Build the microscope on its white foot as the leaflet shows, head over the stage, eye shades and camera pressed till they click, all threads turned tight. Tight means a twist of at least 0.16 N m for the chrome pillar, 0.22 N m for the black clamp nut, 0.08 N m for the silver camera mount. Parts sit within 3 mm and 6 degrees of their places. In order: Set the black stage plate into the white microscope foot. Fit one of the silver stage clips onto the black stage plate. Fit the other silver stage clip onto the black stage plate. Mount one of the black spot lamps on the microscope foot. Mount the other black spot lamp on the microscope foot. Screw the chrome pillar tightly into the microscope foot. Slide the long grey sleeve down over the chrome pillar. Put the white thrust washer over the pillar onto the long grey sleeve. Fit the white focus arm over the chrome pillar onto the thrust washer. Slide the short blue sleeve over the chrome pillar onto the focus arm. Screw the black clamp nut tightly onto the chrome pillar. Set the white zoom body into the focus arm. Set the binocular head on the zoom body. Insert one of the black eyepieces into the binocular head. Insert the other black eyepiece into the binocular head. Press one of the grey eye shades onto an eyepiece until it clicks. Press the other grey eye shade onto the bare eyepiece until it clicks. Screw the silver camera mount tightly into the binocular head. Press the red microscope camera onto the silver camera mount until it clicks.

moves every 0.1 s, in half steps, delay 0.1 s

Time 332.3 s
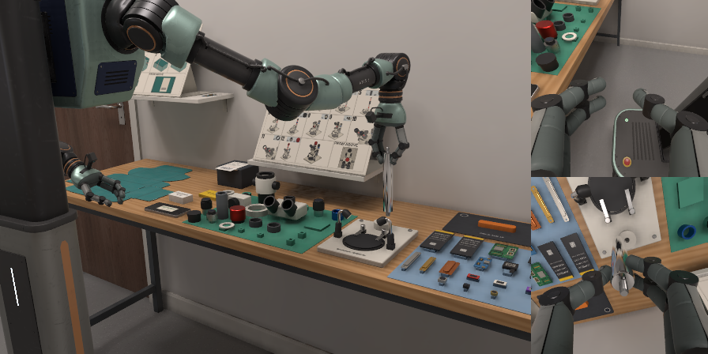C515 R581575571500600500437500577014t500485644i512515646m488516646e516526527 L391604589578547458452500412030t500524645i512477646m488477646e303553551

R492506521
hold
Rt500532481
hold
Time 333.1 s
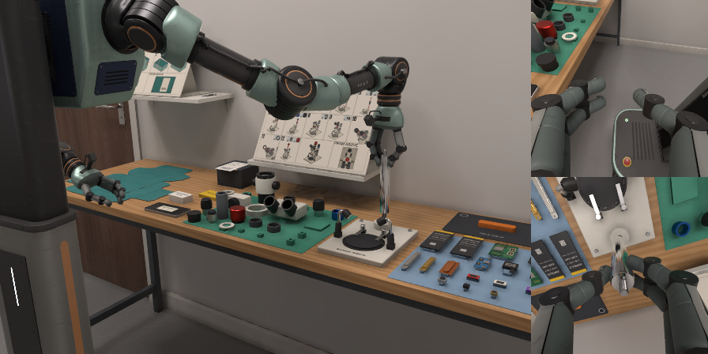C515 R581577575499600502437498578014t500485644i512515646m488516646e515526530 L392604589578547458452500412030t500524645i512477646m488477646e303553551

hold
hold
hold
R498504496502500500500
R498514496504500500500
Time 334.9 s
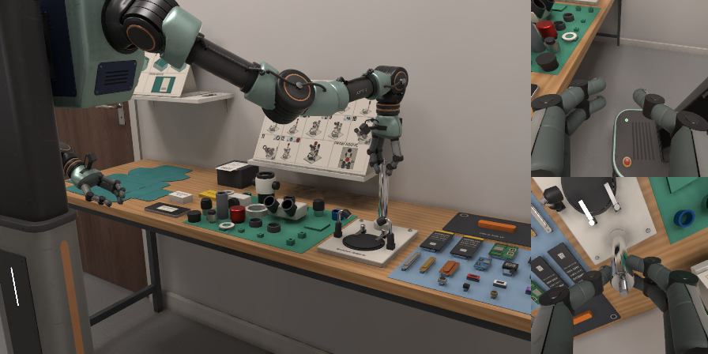C515 R580583574499600504457496590014t500485644i512515646m488516646e514528528 L391604589578547458452500412030t500524645i512477646m488477646e303553551

R494496499500598500500
R494496499500602500500
R494496499500602500500
R494496499500604500500t500531482i500472485m500471485
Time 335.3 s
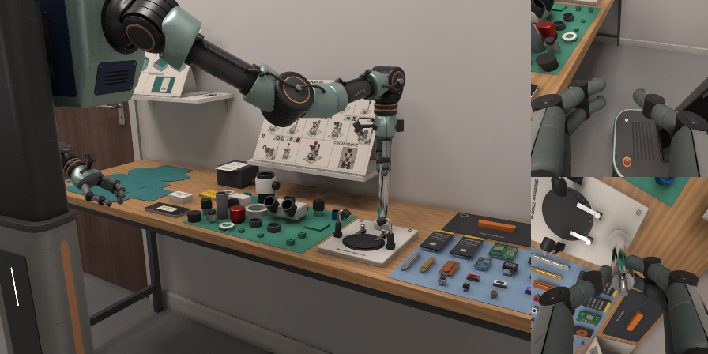C515 R580583574501600503522497597014t500485644i512515646m488516646e513529527 L391604589578547458452500412030t500524645i512477646m488477646e303553551

R494496501500602498500
R496496502500602498500
R496494502502602500500
R496494502502602500500
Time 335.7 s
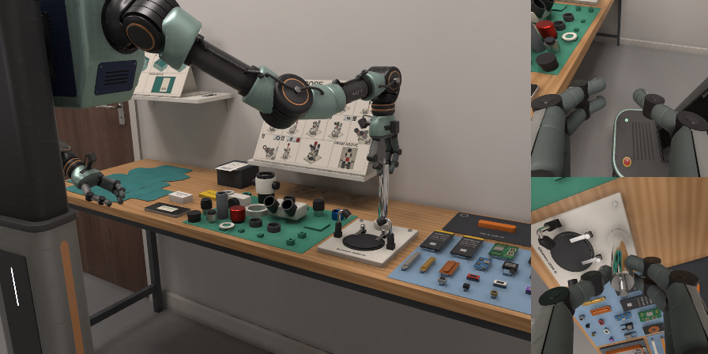C515 R579583575504600501582496557014t500485644i512515646m488516646e513530527 L391604589578547458452500412030t500524645i512477646m488477646e303553551

R498494502500604500500
R498494502500604500500
R498494502500602498500
R498494500500602498500
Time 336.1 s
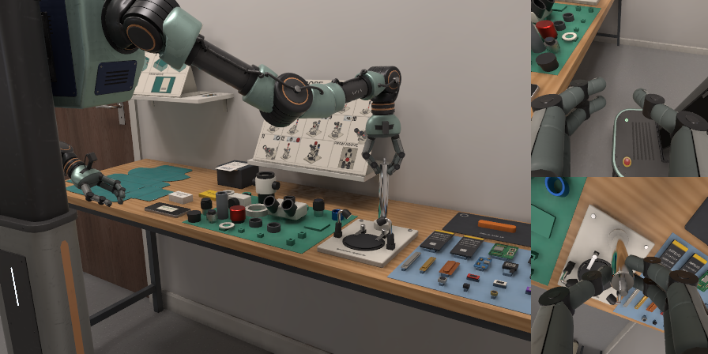C515 R579583575503600498599497486014t500485644i512515646m488516646e513530530 L391604589578547458452500412030t500524645i512477646m488477646e303553551

R498494500500602500500
R498494500500602500500
R498494500500602498500
R500494500500602498500
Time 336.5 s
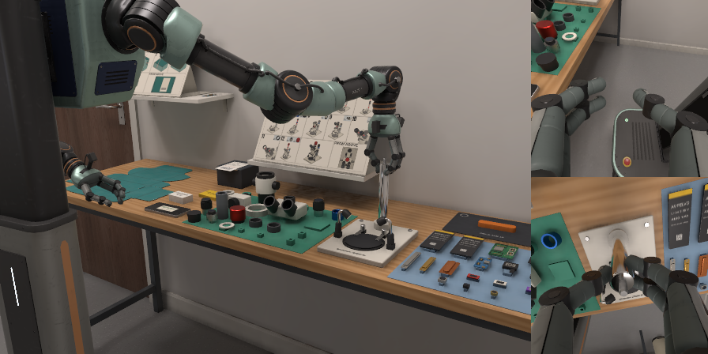C515 R580583576501600496564496423014t500485644i512515646m488516646e513528533 L392604589578547458452500412030t500524645i512477646m488477646e303553551

R500494498500602500500
R500494498500602500500
R498494498500602498500
R498494498500602498500
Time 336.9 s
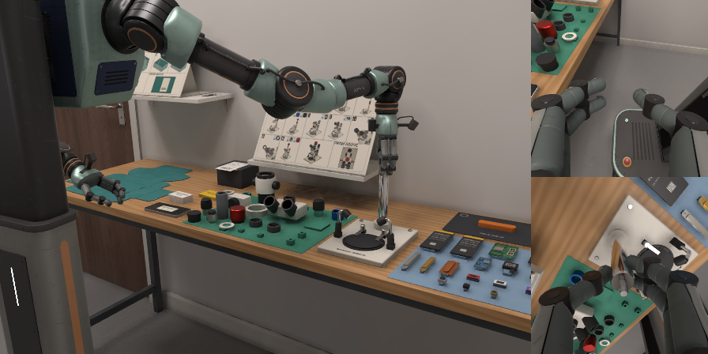C515 R580583576498600496495496400014t500485644i512514646m488516646e514526535 L391604589578547458452500412030t500524645i512477646m488477646e303553551

R498494498500596500500
R498494498500560500500
hold
R496494498500504500500
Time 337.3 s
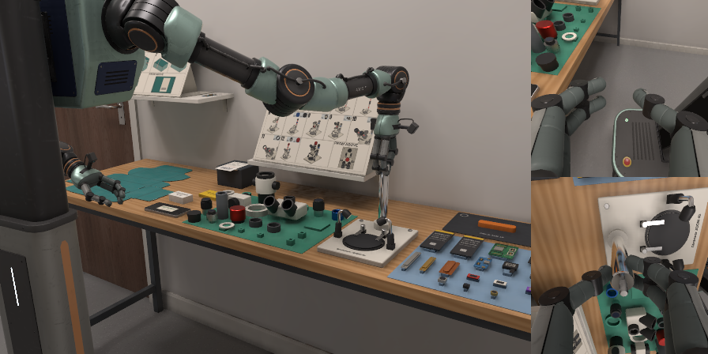C515 R580583576496600498437496422014t500485644i512514646m488516646e514525535 L391604589578547458452500412030t500524645i512477646m488477646e303553551

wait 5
R496494498
hold
hold
R496496498502496496500t500517493i500485494m500485494
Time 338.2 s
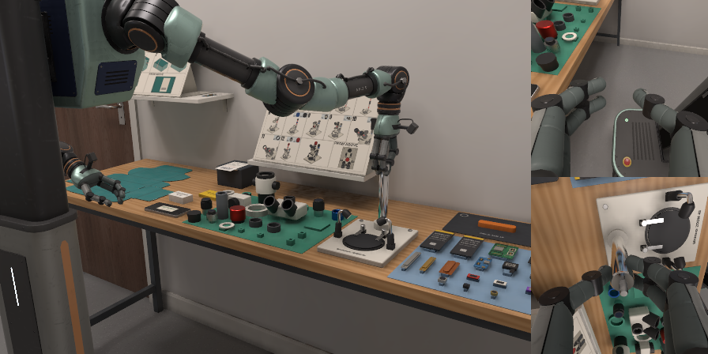C515 R580583575496600498436496423014t500484644i512514646m488515646e514525535 L392604589578547458452500412030t500524645i512477646m488477646e303553551

R494496497505492492500t500501500i500499500m500499500
R494496497505484494500t500498500i500501500m500501500
R494496497502472498500t500498500i500503500m500503500
R496498500500442500500t500498499i500504500m500504500
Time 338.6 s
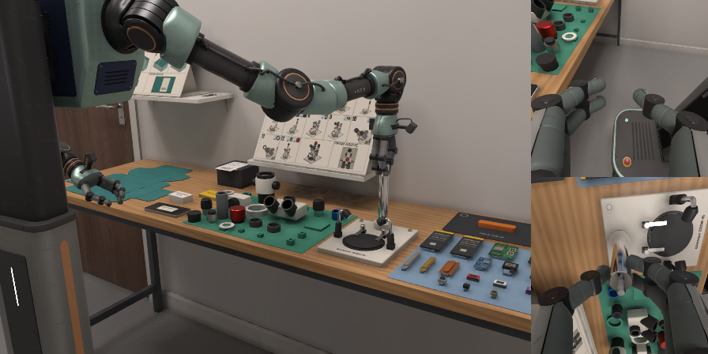C515 R580583575500600500441500419017t500482645i512515646m488516646e514528532 L391604589578547458452500412030t500524645i512477646m488477646e303553551

R496498500500410500500
R494498499500396500500i500502500
R494496497500392500500i500502500
R496496498500390500500m500501500
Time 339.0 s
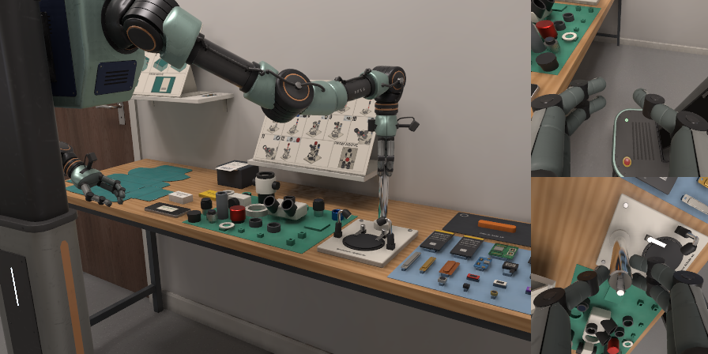C515 R580583575500600500493500400023t500480645i512519646m488520646e514528531 L391604589578547458452500412030t500524645i512477646m488477646e303553551

R496498500500390500500
R496498500500390500500
R496498500500390500500
R496496498500394500500t500499501
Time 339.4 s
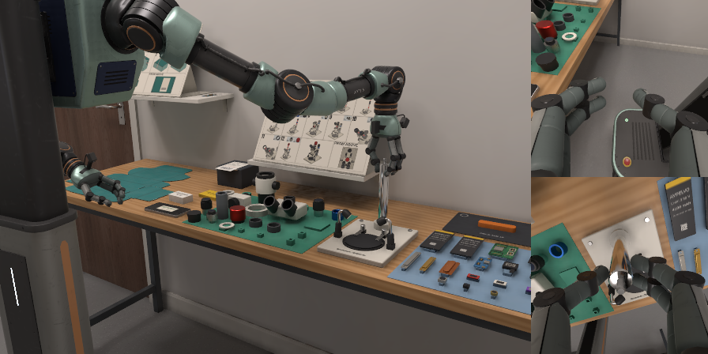C515 R579583575500600500566500425024t500479645i512520646m488521646e513528531 L391604589578547458452500412030t500524645i512477646m488477646e303553551

R496496496500392500500i500501500m500501500
R498496496500390500500t500498501
R498498498500392500500
R498498500500394500500
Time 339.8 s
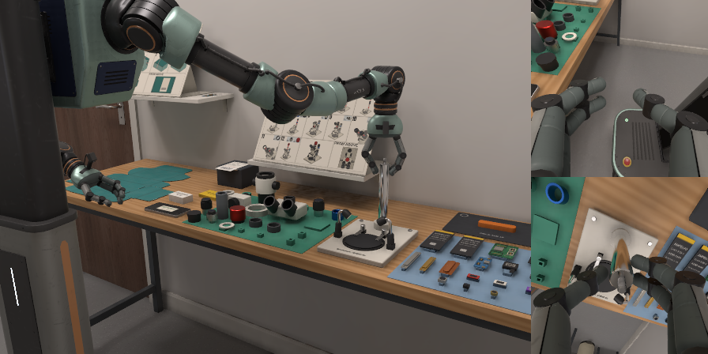C515 R579583575500600500600500494026t500478645i512521646m488521647e513528530 L391604589578547458452500412030t500524645i512477646m488477646e303553551

R496498498500394500500
R498496498500392500500
R498496498500392500500
R498496498500392500500
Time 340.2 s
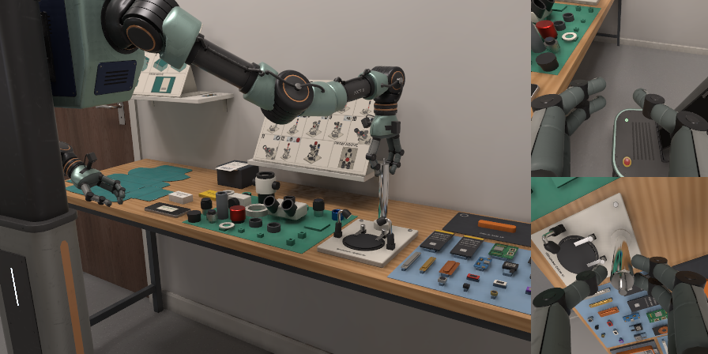C515 R579583575500600500575500566027t500478646i512521646m488521647e513528530 L391604589578547458452500412030t500524645i512477646m488477646e303553551

R498498498500392500500
R500498498500392500500
R500496500500394500500
R498496500500392500500
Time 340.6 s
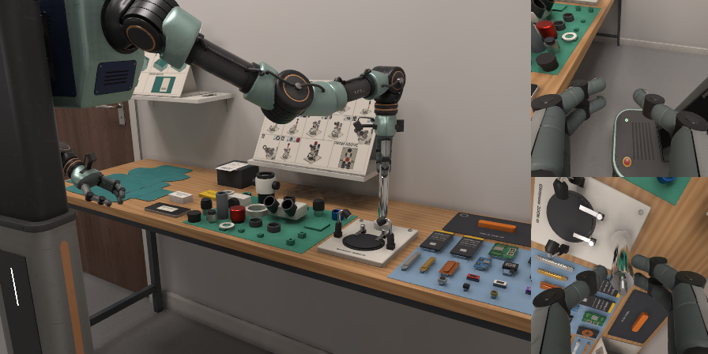C515 R580583574500600500507500600027t500478646i512521646m488521647e514528530 L391604589578547458452500412030t500524645i512477646m488477646e303553551

R498498500500392500500
R498498500500390500500
R498496500500392500500
R498496500500392500500
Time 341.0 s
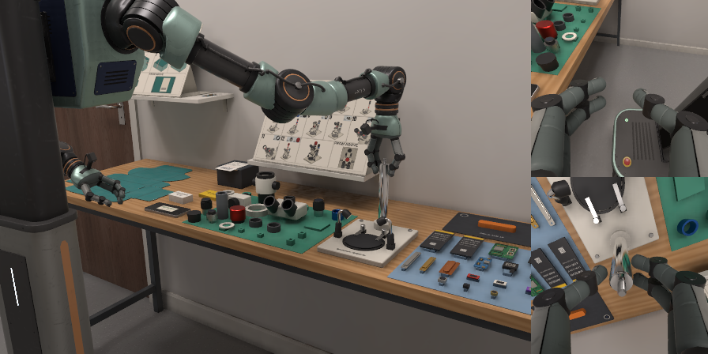C515 R580583575500600500435500576027t500478646i512521646m488521647e514528531 L391604589578547458452500412030t500524645i512477646m488477646e303553551

R498498500500392500500
R498498502500390500500
R498498502500400500500
R498496500500436498500
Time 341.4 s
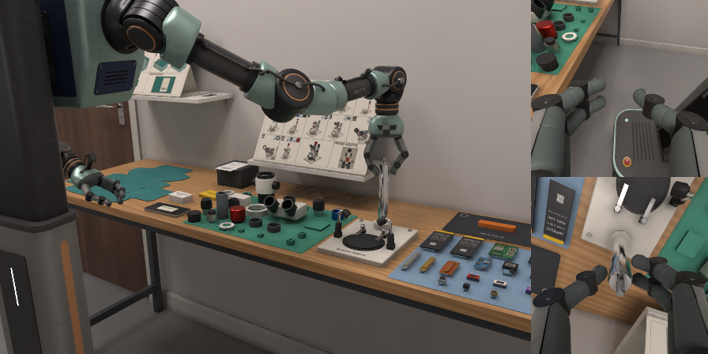C515 R580583575499600500400499507027t500478646i512521646m488521647e514528531 L391604589578547458452500412030t500524645i512477646m488477646e303553551

R498496498500476498500
R498496498500496500500
hold
hold
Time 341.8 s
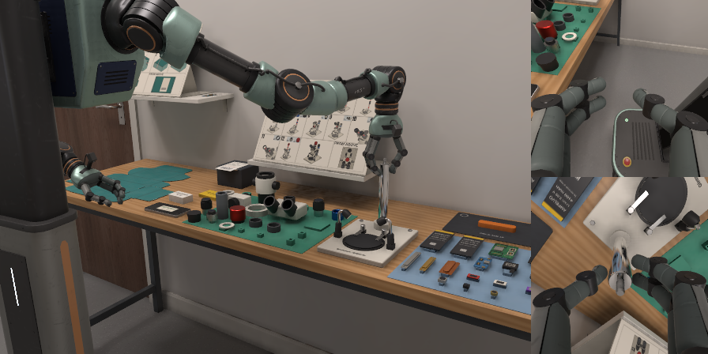C515 R580583575500600500402500479027t500478646i512521646m488521647e514528531 L391604589578547458452500412030t500524645i512477646m488477646e303553551

hold
hold
hold
R498498500
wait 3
R498498498500502498500t500505500i500495500m500495500
R498498498500506498500
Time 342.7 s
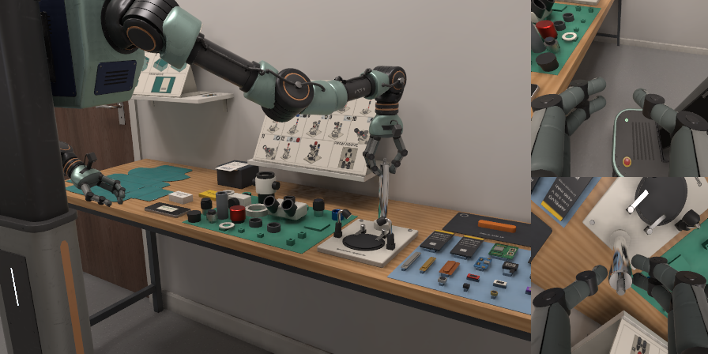C515 R580583575500600500402500479027t500478646i512521646m488521647e514528532 L391604589578547458452500412030t500524645i512477646m488477646e303553551

R498498498500512500500t500505500m500495500
R498498500500524500500t500505500i500495500m500495500
R498498500500556500500t500501500i500499500m500499500
R498498498502588500500t500514494i500490496m500489496
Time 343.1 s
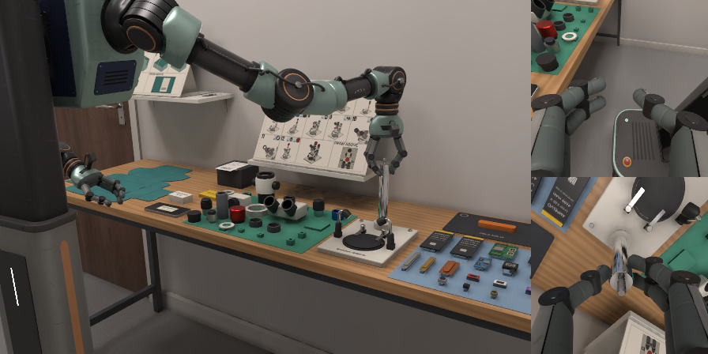C515 R580583575500600500400500493018t500482646i512517647m488517647e514528532 L391604589578547458452500412030t500524645i512477646m488477646e303553551

R496498498502606500500t500527485i500479490m500479490
R496498498500608500500t500535478i500472486m500472486
R496496498500610500500
R496496500500608500500
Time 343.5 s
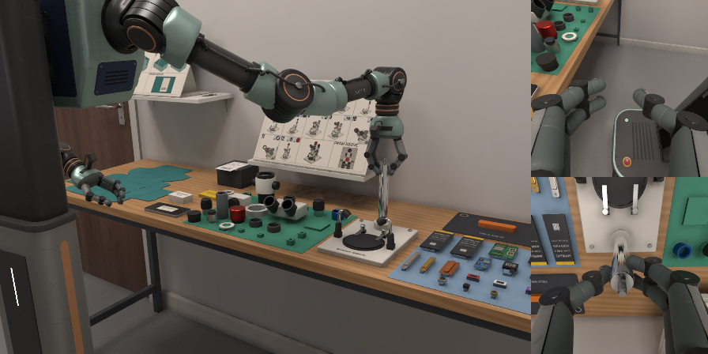C515 R580584575500600500422500563014t500485645i512515646m488515646e514528531 L392604589578547458452500412030t500524645i512477646m488477646e303553551

R496496500500608500500
R496494500500606498500
R496494500500608498500
R496496500502610500500
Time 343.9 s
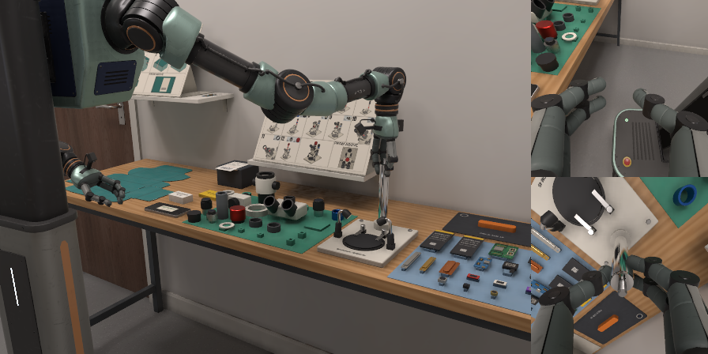C515 R580584575500600500490500599014t500485644i512515646m488515646e514528531 L391604589578547458452500412030t500524645i512477646m488477646e303553551

R496496500502610500500
R498494502500608500500
R498494502500610500500
R498496502500608500500
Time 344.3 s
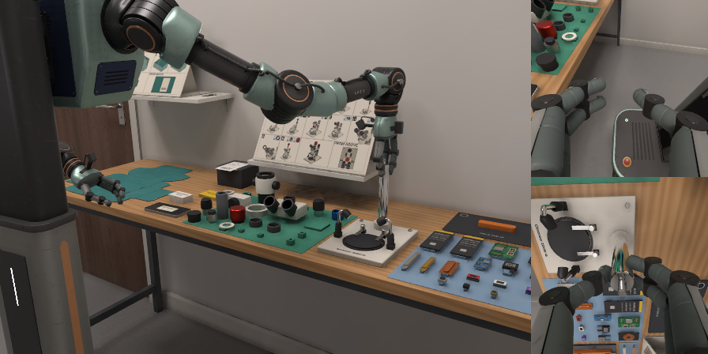C515 R580584575500600500564500577014t500485644i512515646m488515646e513528530 L391604589578547458452500412030t500524645i512477646m488477646e303553551

R498496502500608498500
R498494500500608500500
R500494500500608500500
R500496500500610500500
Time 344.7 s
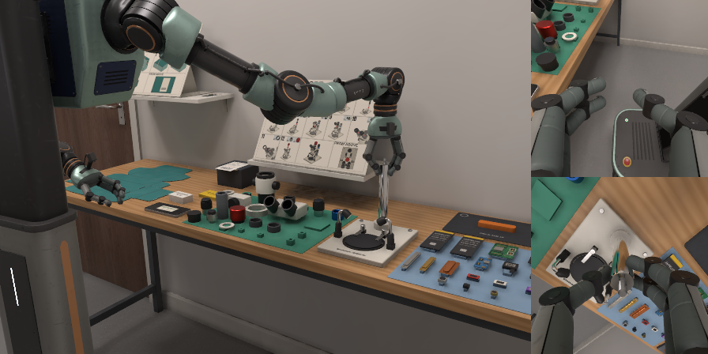C515 R579584575500600500600500510014t500485644i512515646m488515646e513529530 L391604589578547458452500412030t500524645i512477646m488477646e303553551

R500494500500610498500
R500494500502610498500
R500496500502610500500
R500494498502610500500
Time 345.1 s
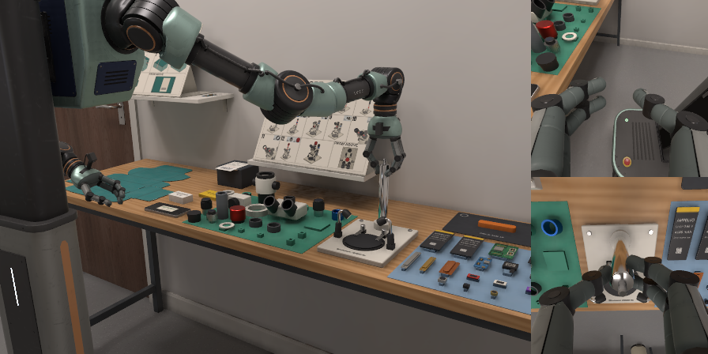C515 R579584576500600500577500436014t500485644i512515646m488515646e513529531 L391604589578547458452500412030t500524645i512477646m488477646e303553551

R500494498500610500500
R500496498500610500500
R500494498500612500500
R500494498500608500500
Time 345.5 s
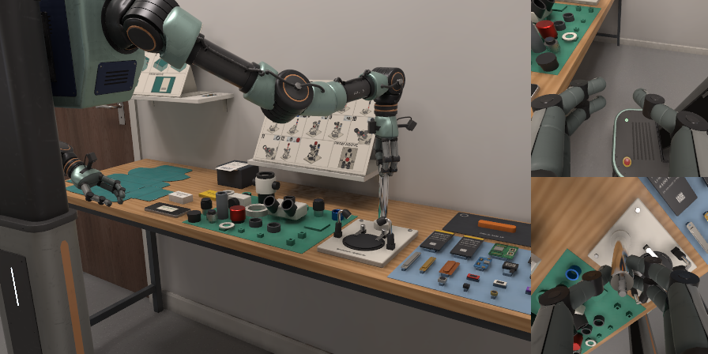C515 R580584576500600500509500400014t500485644i512515646m488515646e513528531 L391604589578547458452500412030t500524645i512477646m488477646e303553551

R498496496502608500500
R498494496502600498500
R498494498500566500500
R498494498500526500500
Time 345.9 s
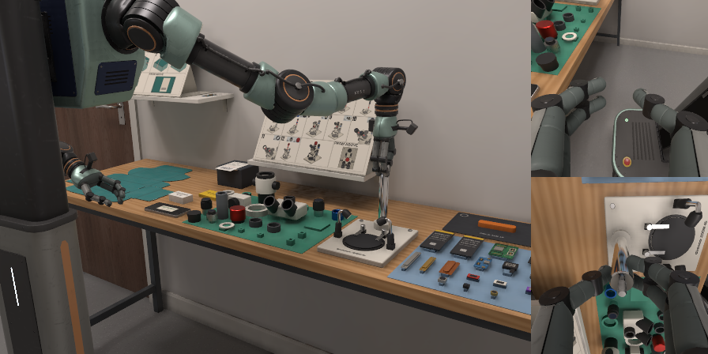C515 R580584576500600500439500420014t500485644i512515646m488515646e513528531 L392604589578547458452500412030t500524645i512477646m488477646e303553551

hold
hold
R496494498500496500500t500526487i500479491m500479491
R496494498500492500500t500509497i500492498m500493498
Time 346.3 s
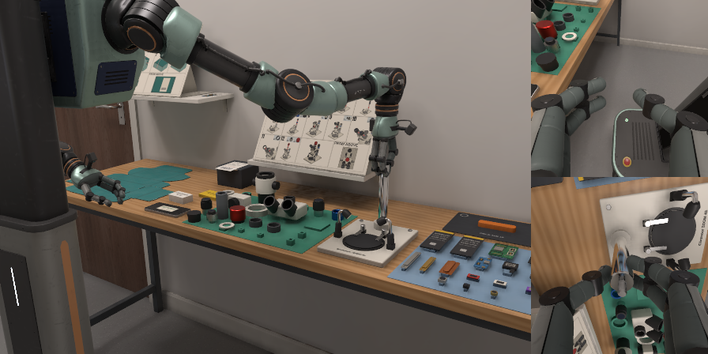C515 R580584576500600500436500423014t500485644i512515646m488515646e514528532 L391604589578547458452500412030t500524645i512477646m488477646e303553551

R496494498500484498500t500499500i500501500m500501500
R496496498500470498500t500498500i500502500m500502500
R496496498500440500500t500497499i500503499m500503499
R496496500500410500500m500503499
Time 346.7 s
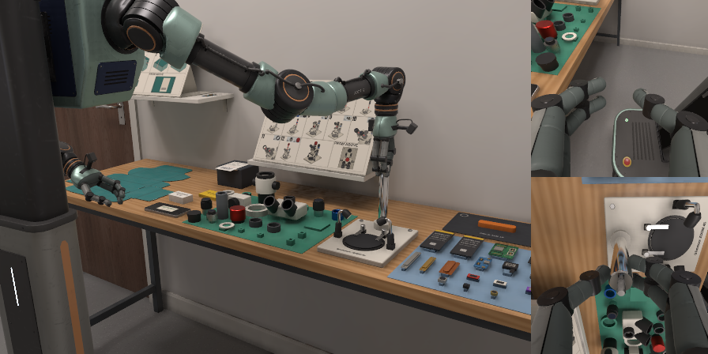C515 R580584575500600500450500413019t500481645i512517646m488517646e513528531 L391604589578547458452500412030t500524645i512477646m488477646e303553551

R496498500500396500500i500502500m500502500
R496498500500390500500
R496498500500388500500
R496498500500390500500
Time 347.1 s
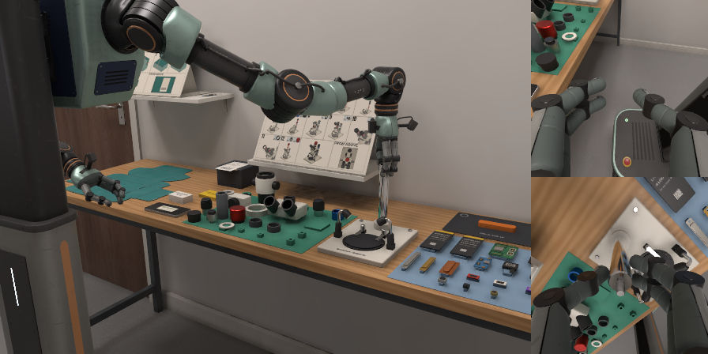C515 R580583575500600500523500403023t500480644i512519646m488520646e513528531 L391604589578547458452500412030t500524645i512477646m488477646e303553551

R494498497500392500500
R496498498500390500500
R496496498500392498500t500499500i500501500m500501500
R496496500500392498500
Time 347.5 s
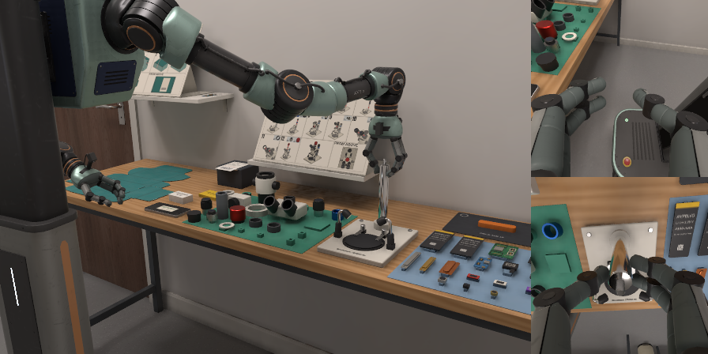C515 R580584575500600500586500448023t500480644i512519646m488520646e513528531 L391604589578547458452500412030t500524645i512477646m488477646e303553551

R496498498498392500500
R498498498498390500500t500499501i500501500
R498496498500390500500t500499501
R498496498500390500500t500499501
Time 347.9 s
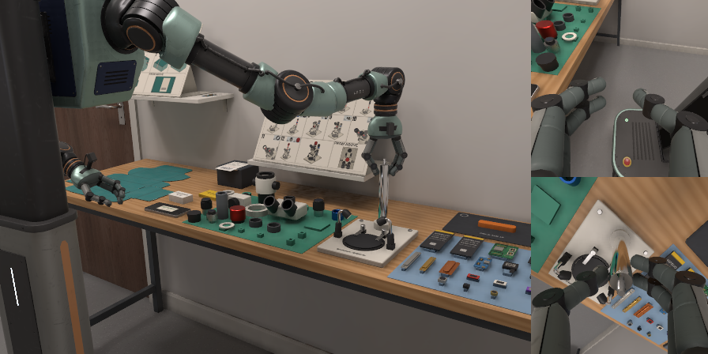C515 R580584575500600500597500524025t500479645i512520646m488521646e513528531 L391604589578547458452500412030t500524645i512477646m488477646e303553551

R498496498500392500500m500501500
R498498498500392500500t500499500i500501500
R498498498500390500500
R498498498500390500500
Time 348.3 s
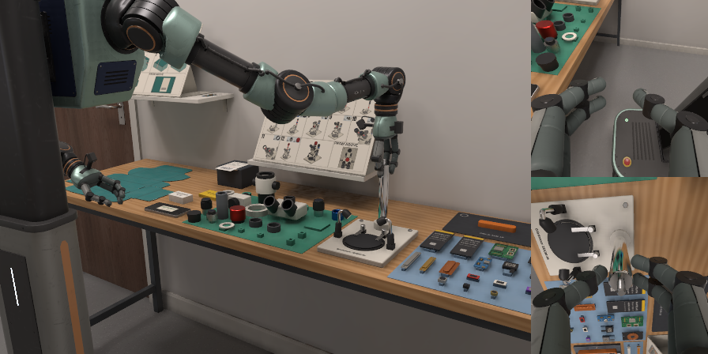C515 R580584575500600500551500586027t500478645i512521646m488521646e513528530 L391604589578547458452500412030t500524645i512477646m488477646e303553551

R500496500500392498500
R500496500500390498500
R498496498498392500500
R498496498498390500500
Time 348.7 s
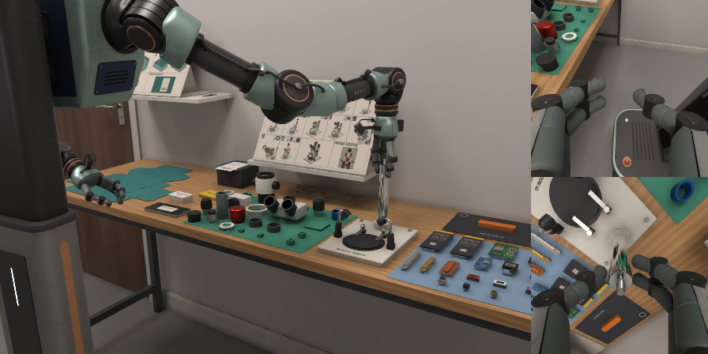C515 R580584575500600501475500597027t500477645i512521646m488522646e513528530 L391604589578547458452500412030t500524645i512477646m488477646e303553551

R498498500500390500500
R498498500500392500500
R498498500500390500500
R498498502500390500500
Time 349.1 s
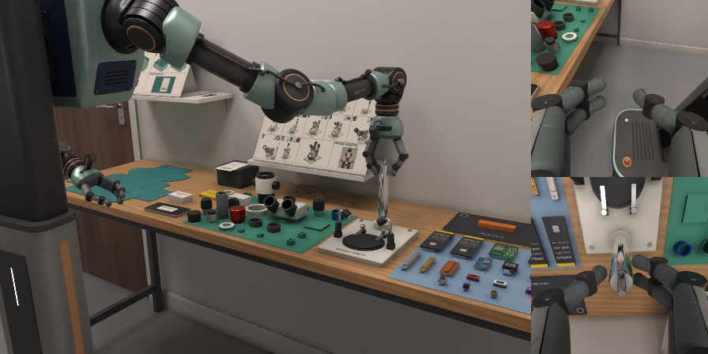C515 R580584575500600500414500550027t500477645i512521646m488522646e514528531 L391604589578547458452500412030t500524645i512477646m488477646e303553551

R498498502500388498500
R498496500500398498500
R498496498498434500500
hold
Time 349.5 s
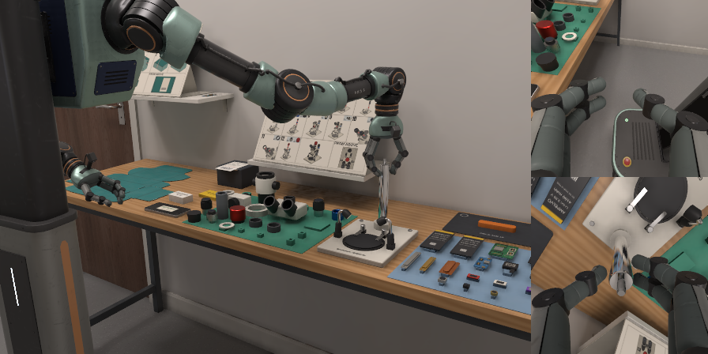C515 R580584575500600500402500478027t500477645i512521646m488522646e514528531 L391604589578547458452500412030t500524645i512477646m488477646e303553551

R496498500500496500500
hold
hold
R498496498500504498500t500504500i500497500m500497500
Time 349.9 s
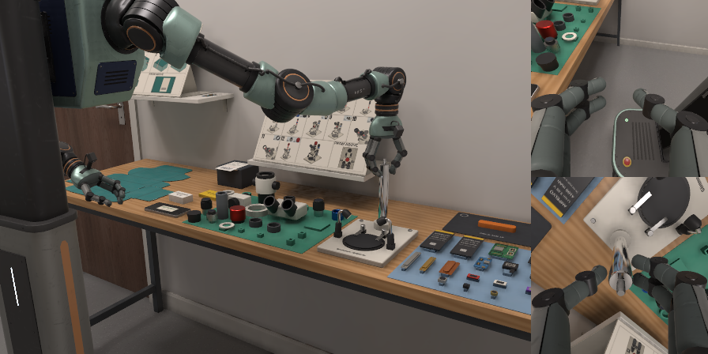C515 R580584575500600500404500473027t500477645i512521646m488522646e514528531 L391604589578547458452500412030t500524645i512477646m488477646e303553551

R498496500500508498500i500496500m500496500
R498496500500514500500t500504500
R498498500500522500500t500504500i500496500m500496500
R498498498500554500500t500504500i500496500m500496500
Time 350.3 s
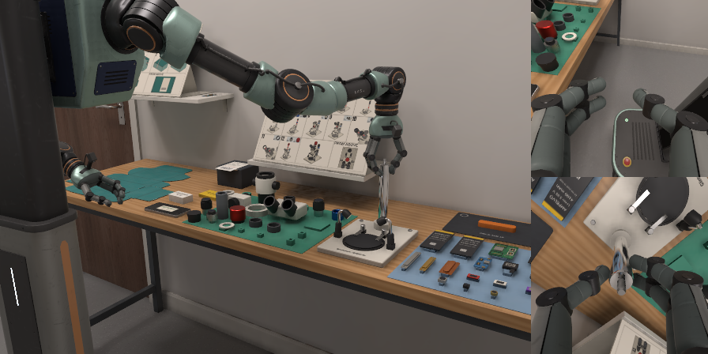C515 R580583575500600500402500481020t500481645i512518646m488518646e514528531 L391604589578547458452500412030t500524645i512477646m488477646e303553551

R498498498502588500500t500499500i500501500m500496500
R498498498502606500500t500507498i500496499m500495499
R496498498500608500500t500521490i500485494m500485494
R496498498500608500500t500532481i500475488m500476488
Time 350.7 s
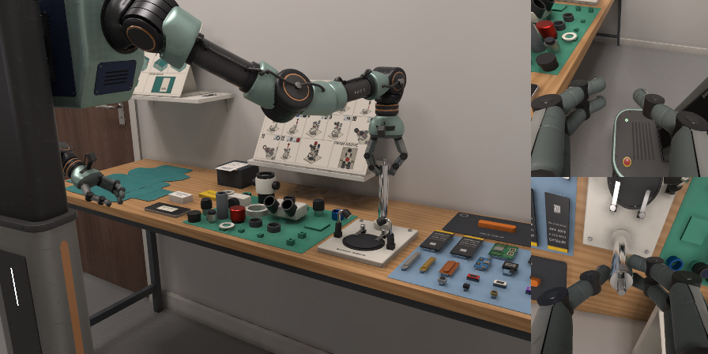C515 R580584575500600500409500543018t500483645i512517646m488517647e514528531 L391604589578547458452500412030t500524645i512477646m488477646e303553551

R496496498502610500500t500534479i500473487m500473486
R496496498502612500500i500473487
R496496500500610500500
R496494500500610500500m500473487
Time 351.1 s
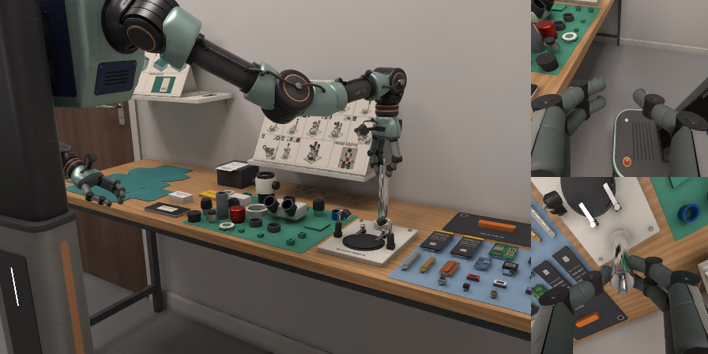C515 R580584574500600500468500595014t500485644i512516645m488515646e514528530 L391604589578547458452500412030t500524645i512477646m488477646e303553551

R496494502500608500500
R496496502500610498500
R496494502500610498500
R498494502502610498500
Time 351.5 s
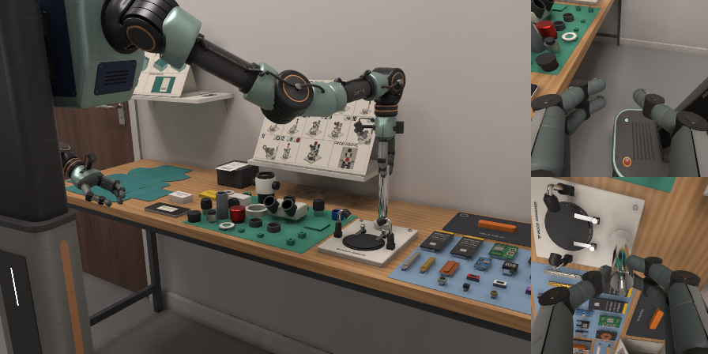C515 R580584575500600500544500590014t500485644i512516645m488515646e513528531 L391604589578547458452500412030t500524645i512477646m488477646e303553551

R498496502502612500500
R498494502502610500500
R500494502500608500500
R500496502500610500500
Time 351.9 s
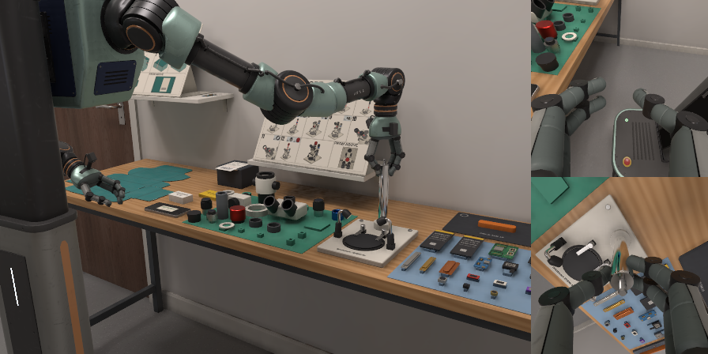C515 R579584575500600500595500531014t500485644i512515645m488515646e513529530 L391604589578547458452500412030t500524645i512477646m488477646e303553551

R500494502500612498500
R500494500502612498500
R500496500502608498500
R502494500502610500500
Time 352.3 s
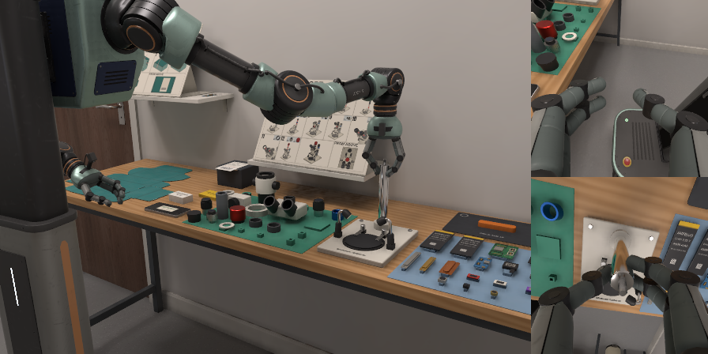C515 R579584575500600500589500454014t500485644i512515645m488515646e513529531 L391604589578547458452500412030t500524645i512477646m488477646e303553551

R502494500500612500500
R502494498500610500500
R500494498500610500500
R500494498500610498500
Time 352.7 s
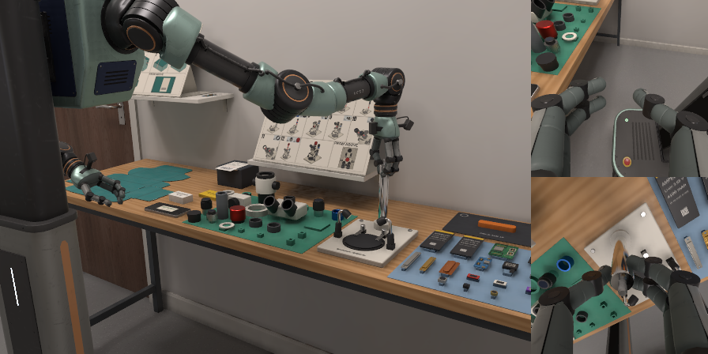C515 R580584576500600500528500404014t500485644i512515645m488515646e513528531 L391604589578547458452500412030t500524645i512477646m488477646e303553551

R500494498500610498500
R500494496502612500500
R500494496502602500500
R498494496500566500500
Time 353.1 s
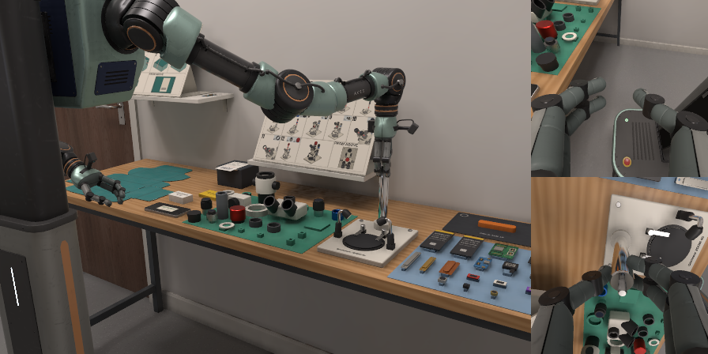C515 R580584576500600500451500413014t500485644i512515645m488515646e513528532 L391604589578547458452500412030t500524645i512477646m488477646e303553551

R498494498
R498494498500504498500
hold
hold
